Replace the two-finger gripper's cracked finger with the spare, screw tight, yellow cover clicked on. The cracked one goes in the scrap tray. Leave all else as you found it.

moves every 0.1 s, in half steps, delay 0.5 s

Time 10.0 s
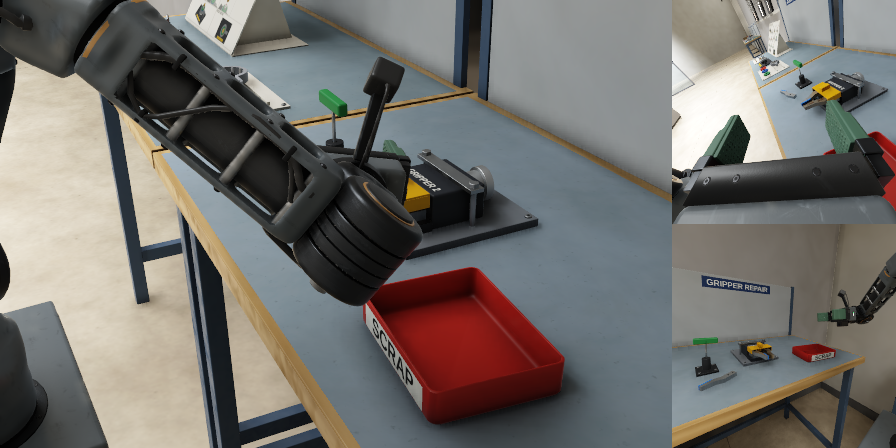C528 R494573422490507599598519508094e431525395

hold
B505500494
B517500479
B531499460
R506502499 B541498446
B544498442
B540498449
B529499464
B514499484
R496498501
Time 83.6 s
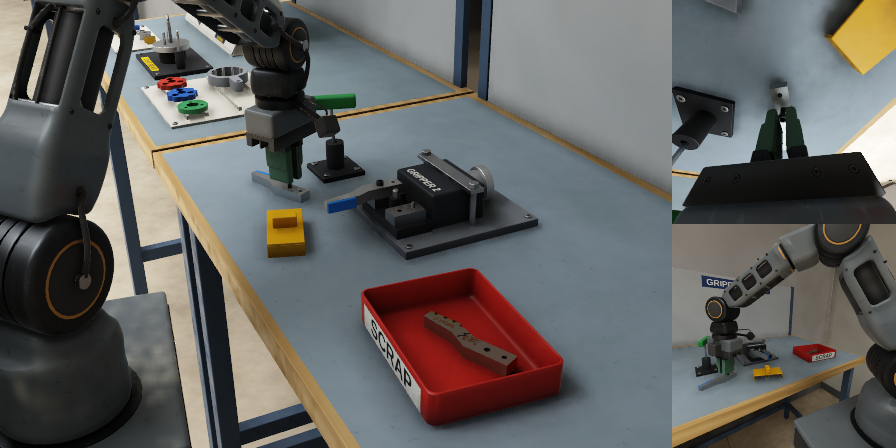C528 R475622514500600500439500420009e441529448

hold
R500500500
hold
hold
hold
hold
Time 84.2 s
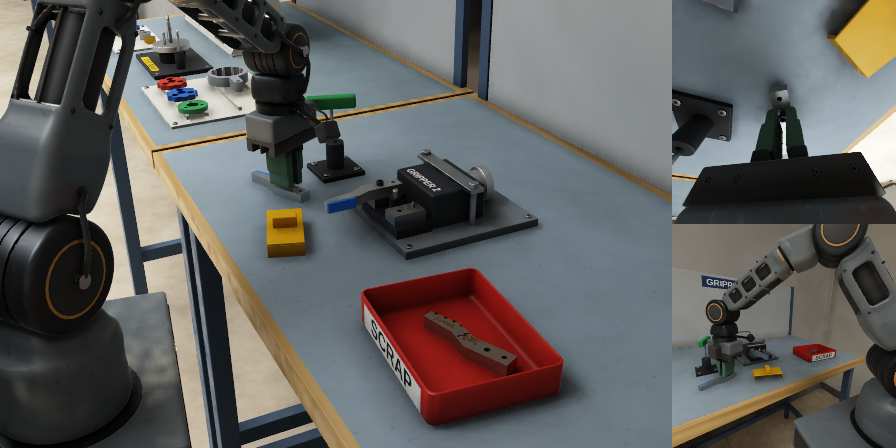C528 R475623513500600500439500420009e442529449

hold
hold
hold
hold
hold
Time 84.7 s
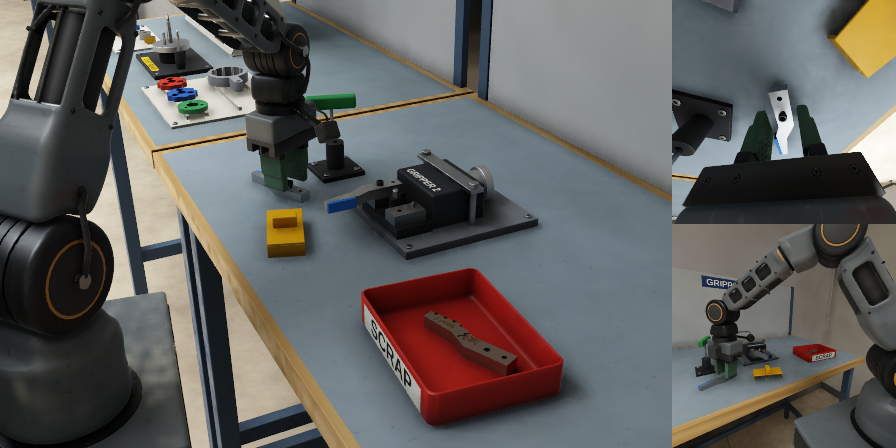C528 R475623514500600500439500420033e442529449

hold
R503512497
R506520496
R505518498
R503510499
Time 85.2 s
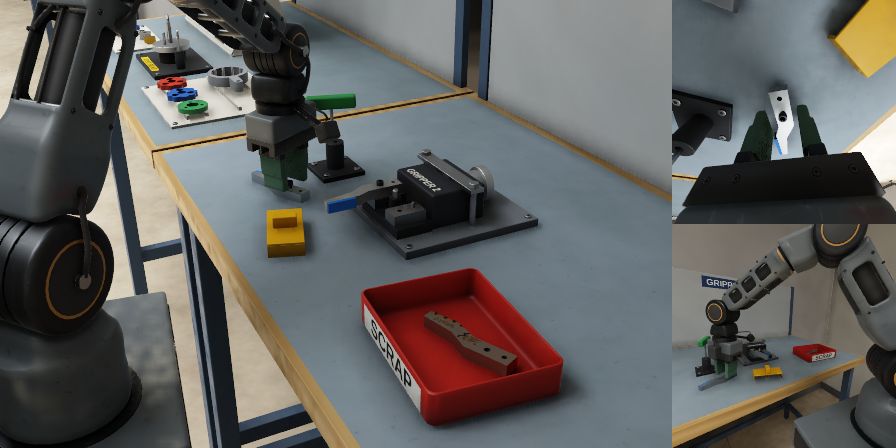C528 R475623514500600500439500420033e442529449

R500504500
hold
R500500500500500500467
hold
hold
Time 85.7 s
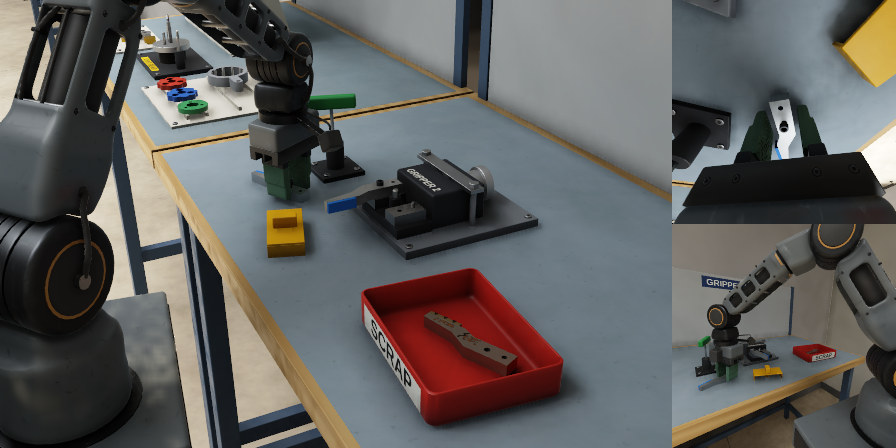C528 R476626513500600500439500421033e443530450

hold
hold
hold
hold
hold
hold
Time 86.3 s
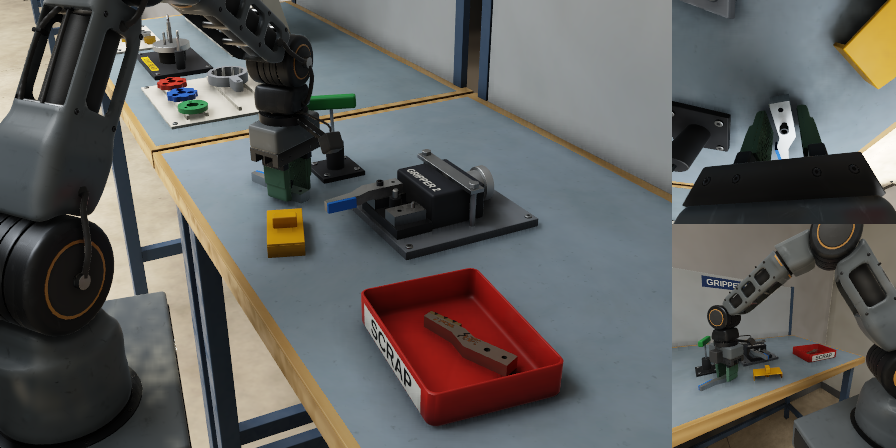C528 R476627513500600500439500421026e443530450

hold
R500474500
R502446496502498501500
R509424489500492500500
R522418479500482500500
R538426464500468500500
R554444447500454500500
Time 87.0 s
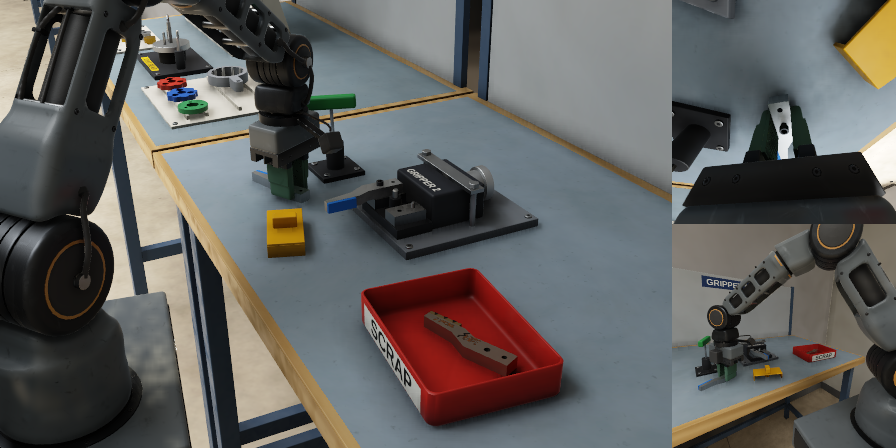C528 R476623513500600500439500420019e442529449

R570470434498444499500
R578494426498436499500
R580510425498432499500
R578516426498434499500
R574520429499436497500
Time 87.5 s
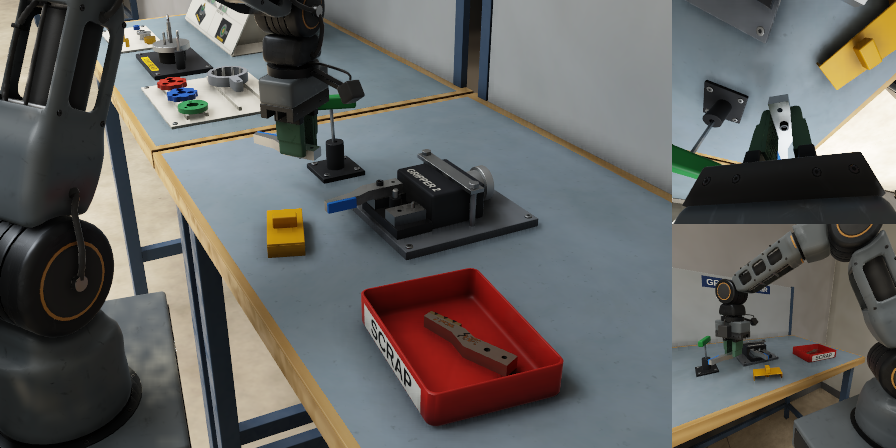C528 R485605504500600501465501406019e441524439

R567522437501442498500
R550524451500458500500
R534524469498472499500
R517514485498486499500
R506504496500494500500
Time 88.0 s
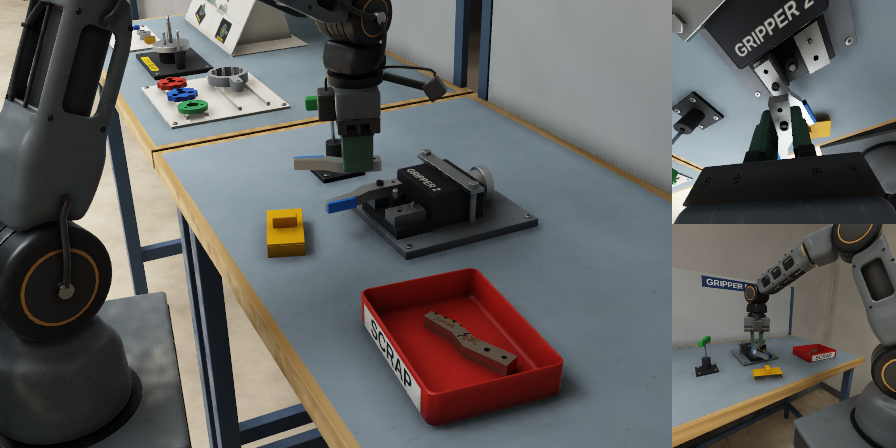C528 R504608486500600500519500402019e447524434

R500500500
hold
hold
hold
hold
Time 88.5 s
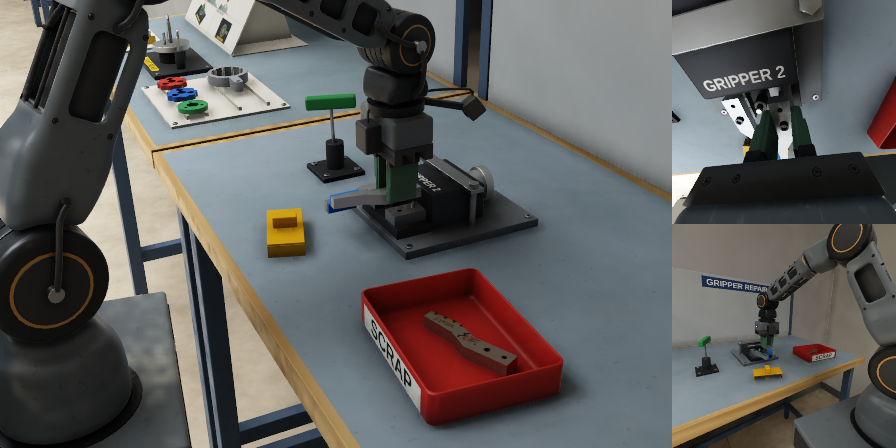C528 R513612478500600500541500409019e451525433

R502504501
R504508502502500501500
R502510501
R500510500
R500510500
R500512500
R501512498
R501516498
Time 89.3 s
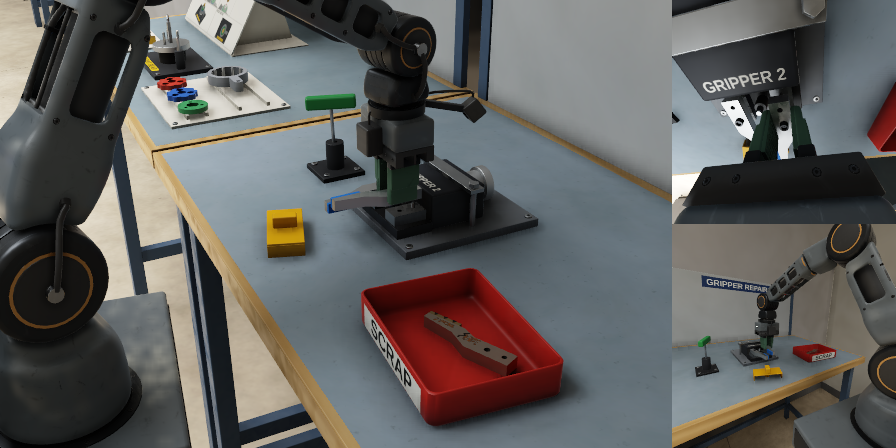C528 R513613479500600501541501409019e452526433

hold
hold
R501510503
R501506503
R499506502
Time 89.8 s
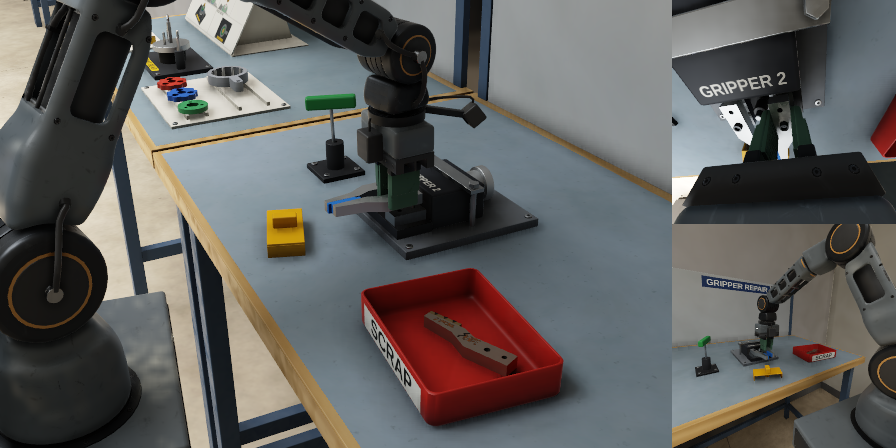C528 R513615479501600501541501409019e452526433

R496506500
R497506497
R498506495
R502506494
R505506498
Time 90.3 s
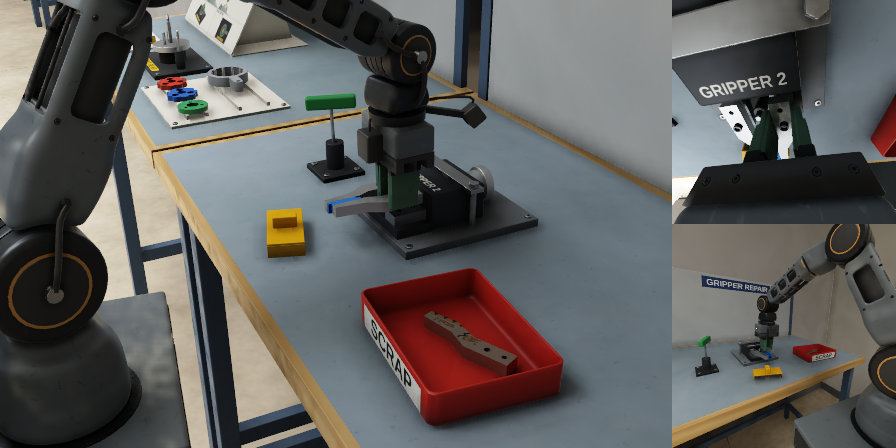C528 R513615479500600501541501409019e452526433

R502504501
R497500501
hold
hold
R500504500
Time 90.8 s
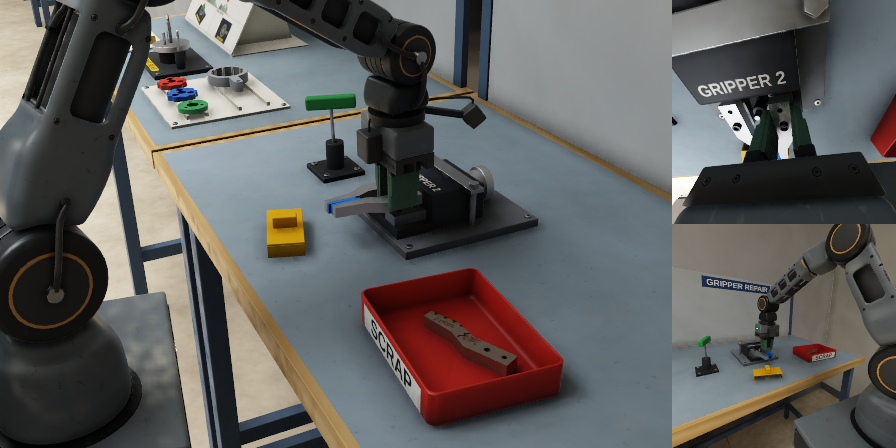C528 R513615478500600501541501409019e453526433

R500508500
hold
hold
R498502499500500500510
R498502499500500500506
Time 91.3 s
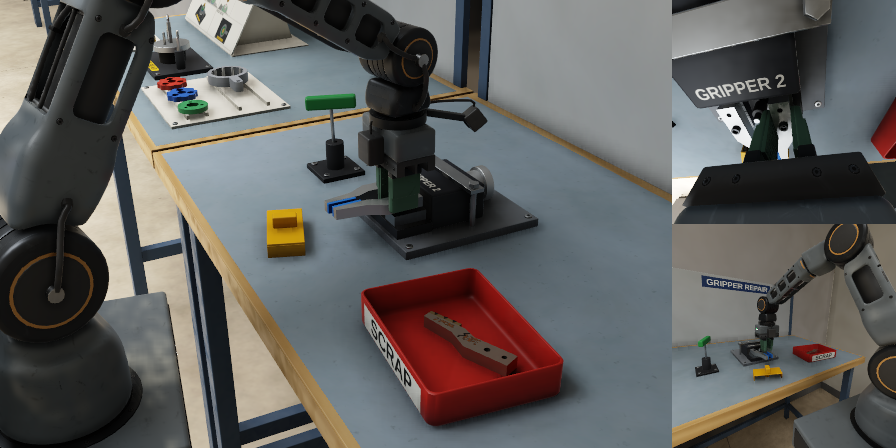C528 R513616478500600501541501409019e453526434

hold
hold
hold
R499502502
hold
hold
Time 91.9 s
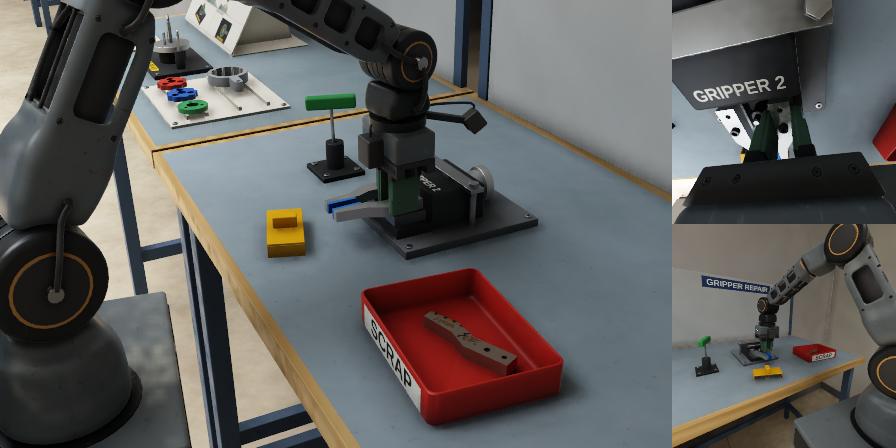C528 R513617478500600501541501409019e453526434

R498480504
R495456513500504500500
R487446538500510500503
R477448566500514500505
R471458583500518500500
R467458592500520500507
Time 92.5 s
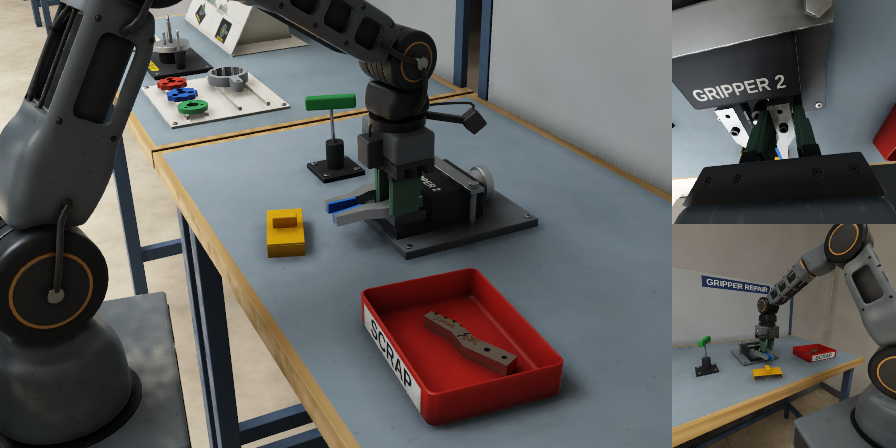C528 R513616478500600501541501409025e452526433

R464458600500522500500
R462460603499524502503
R461462605500524500500
R463464602500522500500
R464470598502522501500
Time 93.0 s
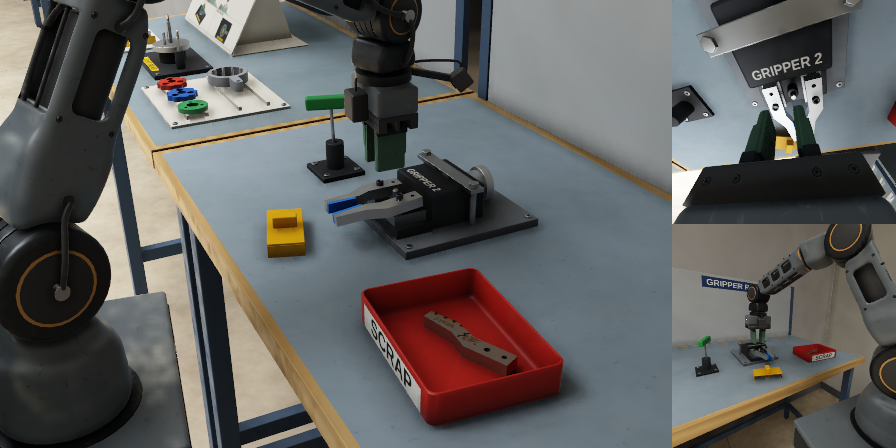C528 R507603493500600501530501405028e449527438

R467482590502520501503
R477500568500516500500
R484516543500510500500
R494514519
hold
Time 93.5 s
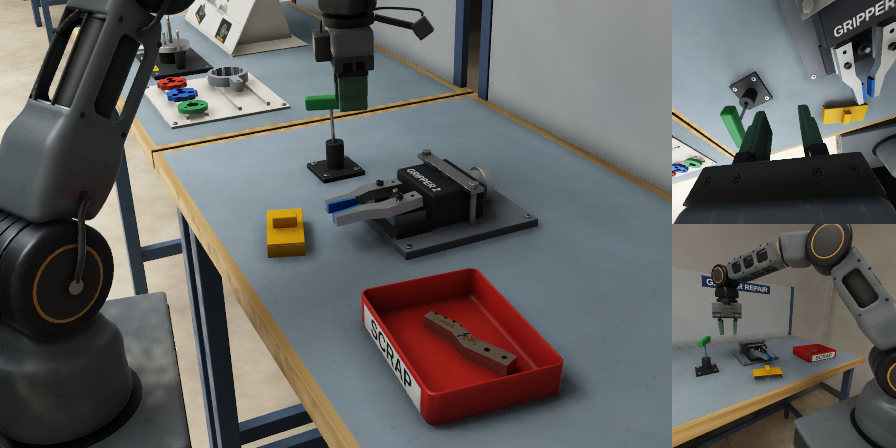C528 R496592524500600500507500400035e450535453

R500500500502500501500
hold
hold
hold
hold
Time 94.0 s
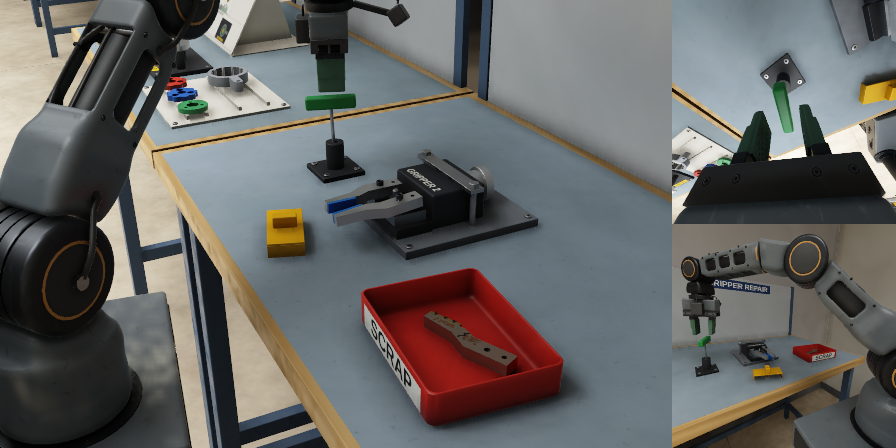C528 R493594534500600500499500400038e451541461

R498520499501500498500
R496540498502500494500
R498544499
R500538500
R502528501
R500514500
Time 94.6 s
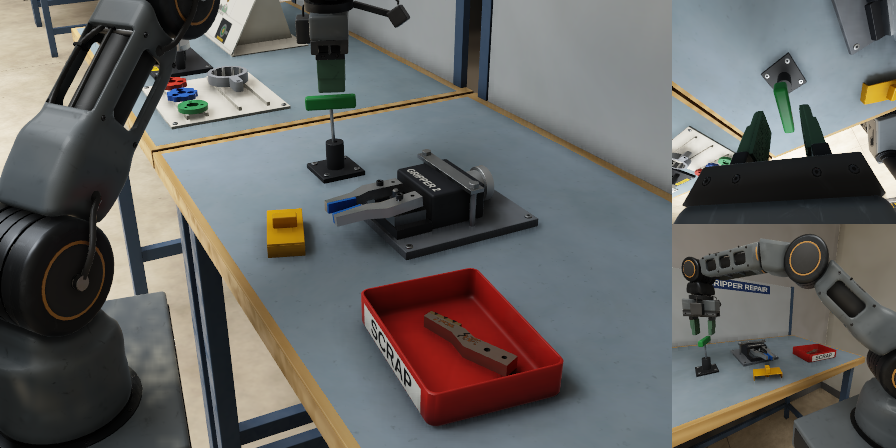C528 R492597534501600501498501400038e451541461

hold
hold
R500500500500500500462
hold
hold
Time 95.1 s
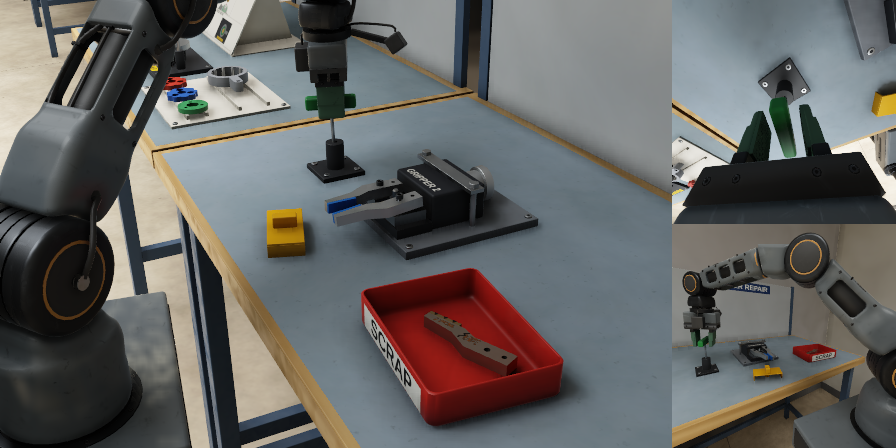C528 R492604534502600501499501400038e450541461

hold
hold
hold
hold
hold
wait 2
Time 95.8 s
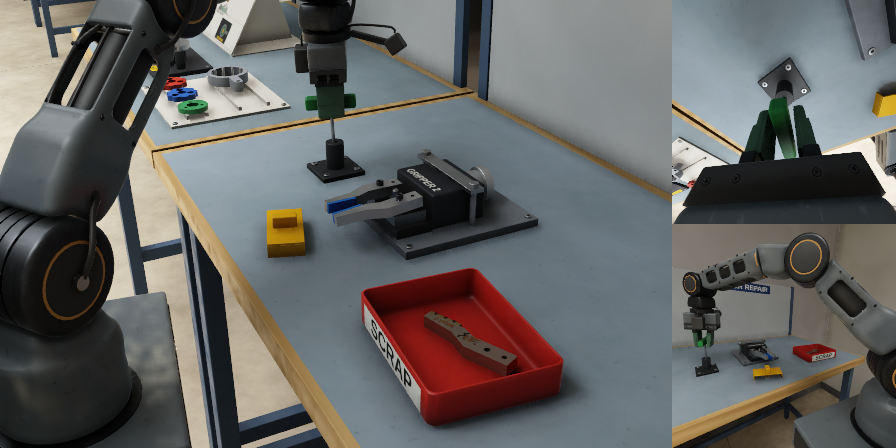C528 R492604534502600501499501400016e450541461

R501476498
R501452498
R500434494
R503434486
R517448459499502502500
R528468431
R534482412
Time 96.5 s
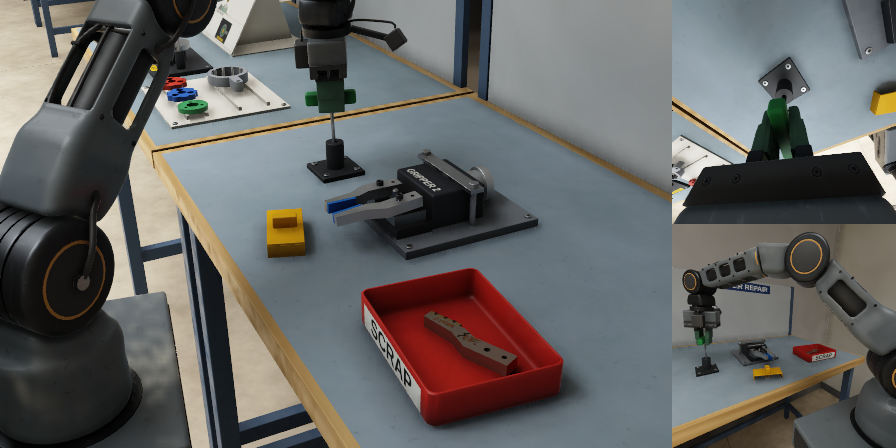C528 R492599534502600501499501400015e450540460

R535488404500502500500
R538492401497502501500
R539494399497502501500
R539496399497502501500
R536496400
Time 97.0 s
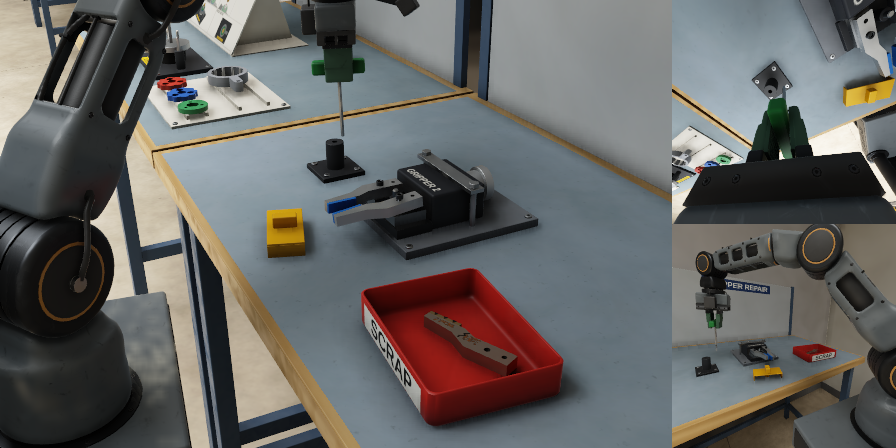C528 R498587518501600501497502400015e449532450

R535496408499502502500
R531498418
R525502434498502499500
R518504456
R509502478
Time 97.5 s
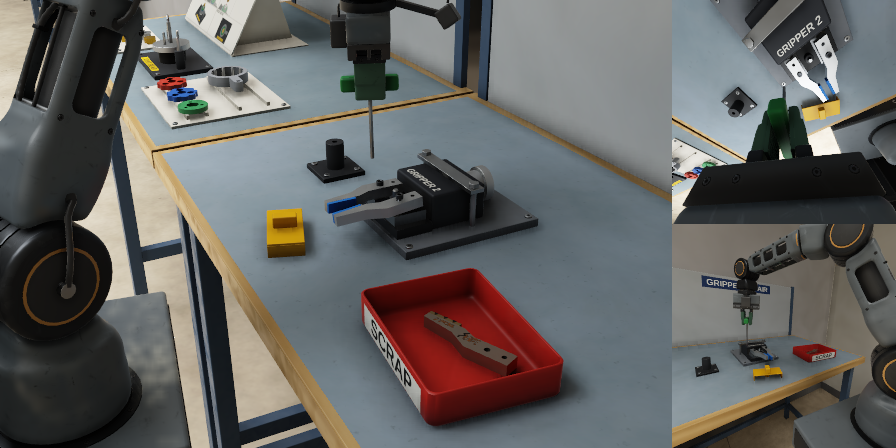C528 R508586494500600501496501400015e447525435

hold
hold
hold
hold
hold
